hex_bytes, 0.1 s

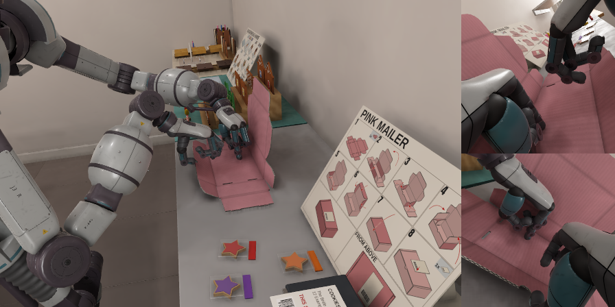R -131 532 1017, 10 99 2, 98 -10 15, 28, tips 23 24 133, 25 90 135, 8 55 93. L -20 553 1093, 15 94 -30, -54 33 78, 0, tips 29 -54 100, 25 -62 154, 9 -54 93. Base. Camera 571, -4 45 89, 100 9 0

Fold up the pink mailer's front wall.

7EC7E0807800800800E97800800800800800800800800800800800800800800800FFF800800800800800800800800800800800800
